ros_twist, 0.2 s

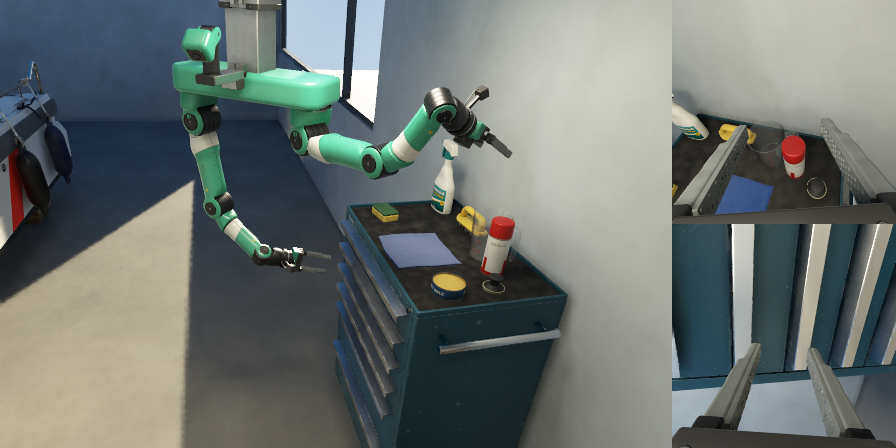R -117 223 416, -59 77 -26, 16 -20 -97, 50. L 41 732 994, -71 49 -50, 57 82 0, 80. Base. Camera 1253 784 1325, -83 -32 -45, -38 92 6

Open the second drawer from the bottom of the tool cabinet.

right_twist: {linear: {x: 0.000, y: 0.001, z: -0.088}, angular: {x: 0.00, y: 0.00, z: 0.00}}
right_gripper: {position: 0.050}
left_twist: {linear: {x: 0.000, y: 0.000, z: -0.090}, angular: {x: 0.00, y: 0.00, z: 0.00}}
left_gripper: {position: 0.080}
cmd_vel: {linear: {x: 0.000, y: 0.000}, angular: {z: 0.00}}
